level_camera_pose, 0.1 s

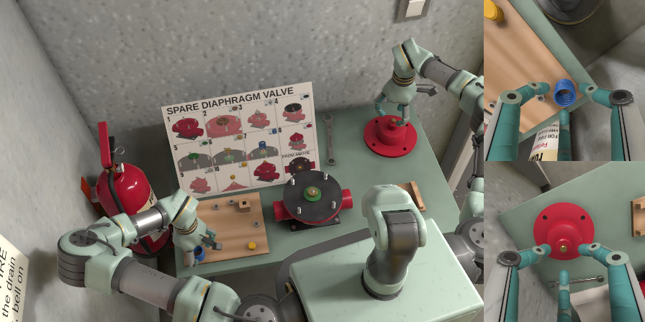R 345 1190 966, 0 100 0, -69 0 -72, 49, tips 0 -32 146, 28 17 146, -28 16 146. L -250 1256 578, 0 100 0, -3 0 -100, 53, tips 0 34 146, 30 -17 147, -30 -17 146. Camera 1307, -8 82 57, 100 10 0
R586798491500600500431500428049t500500500i500500500m500500500 L438814395500600500497500400053t500500500i500500500m500500500

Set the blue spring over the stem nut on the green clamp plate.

L437817395500600500497500400053i501499500
